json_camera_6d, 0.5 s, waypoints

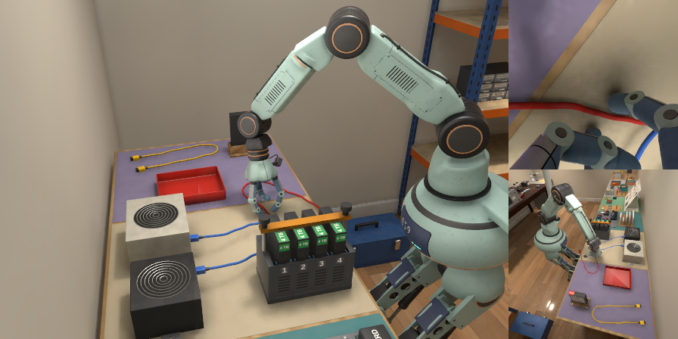R 32 111 1311, 12 96 26, 37 20 -91, 35, tips 0 28 103, 21 12 146, -21 12 147. Base. Camera 757, -2 -87 -49
{"arm": {"position": [0.032, 0.111, 1.311], "rotation": [0.920, -0.208, 0.332, 0.373, 0.202, -0.906], "gripper": 0.035, "thumb": [0.000, 0.028, 0.103], "index": [0.021, 0.012, 0.146], "middle": [-0.021, 0.012, 0.147]}, "base": [0.000, 0.000, 0.000]}

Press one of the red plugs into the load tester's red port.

{"arm": {"position": [0.032, 0.111, 1.311], "rotation": [0.920, -0.207, 0.332, 0.372, 0.203, -0.906], "gripper": 0.012, "thumb": [0.000, 0.028, 0.103], "index": [0.004, 0.003, 0.139], "middle": [-0.004, 0.003, 0.139]}, "base": [0.000, 0.000, 0.000]}
